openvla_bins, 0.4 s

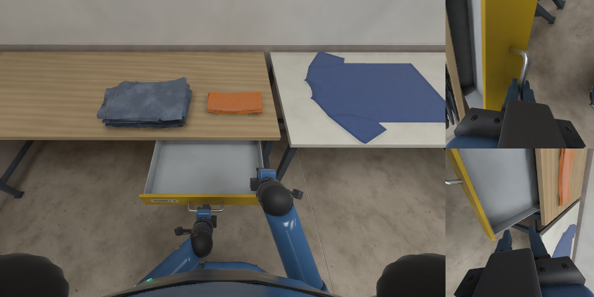R 132 98 718, 1 -12 99, 2 -99 -12, 38. L -68 250 839, 0 -17 99, 0 99 17, 12. Base. Head 0 55. Camera 1545, 0 -57 -82

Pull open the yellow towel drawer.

128 128 128 128 128 128 103 128 128 128 128 128 128 97 128 128 128 128 128
